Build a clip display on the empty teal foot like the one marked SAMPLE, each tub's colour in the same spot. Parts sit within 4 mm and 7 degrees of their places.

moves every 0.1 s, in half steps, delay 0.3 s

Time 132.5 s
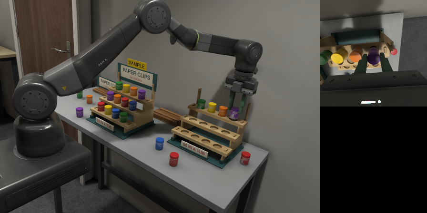C522 R583588478500600499578500437032e494506462

R496506501
R496506501
hold
hold
hold
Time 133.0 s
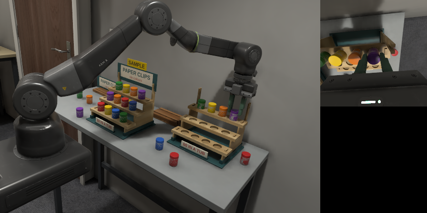C522 R583591478500600499578500437032e495507463

R498496498500500500510
R498498498500500500508
hold
R496498501
R496480501
R496448501
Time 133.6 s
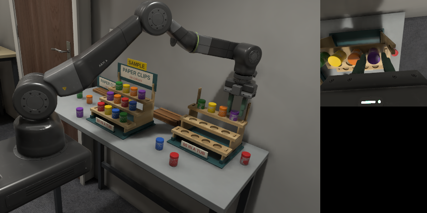C522 R583591478499600499578500437042e495507463

R490424498
R477418497
R451432499
R419450502
R398466507
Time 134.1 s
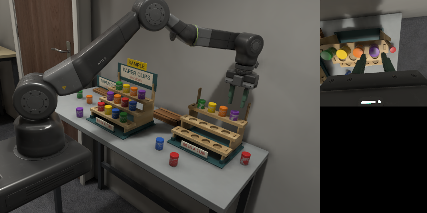C522 R582580478500600499578500437040e493504462

R391478512
R392490518
R392496520
R390498524
R391500526
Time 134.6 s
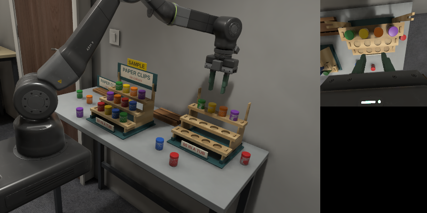C522 R556570480500600499578500437040e470482459

R393502528
R393506528
R393508528
R393510530502500500500
R395512530
